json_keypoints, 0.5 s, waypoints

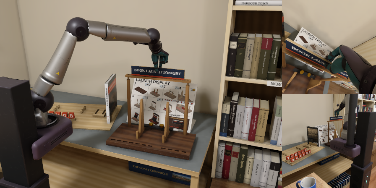R 566 -370 404, 8 0 -100, 100 -1 8, 3, tips 16 35 124, 26 52 126, 7 54 125, -10 43 57, -21 39 53. Base. Camera -788 -826 802, 86 35 -36, 38 -93 -1
{"arm": {"points": [555.9, -370.5, 523.3, 554.6, -370.2, 402.8, 577.1, -370.5, 404.7], "thumb": [16.2, 35.3, 124.1], "index": [26.0, 52.0, 126.1], "middle": [6.6, 53.8, 125.0], "ring": [-9.8, 42.9, 56.6], "little": [-20.6, 39.1, 53.3]}, "base": [0.0, 0.0, 0.000]}

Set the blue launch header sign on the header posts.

{"arm": {"points": [554.9, -369.4, 511.7, 555.7, -369.9, 391.3, 575.6, -370.1, 393.1], "thumb": [19.9, 55.9, 116.2], "index": [21.0, 41.3, 122.1], "middle": [5.9, 45.6, 120.7], "ring": [-10.0, 42.3, 55.9], "little": [-20.1, 39.3, 53.4]}, "base": [-0.1, 0.0, 0.000]}
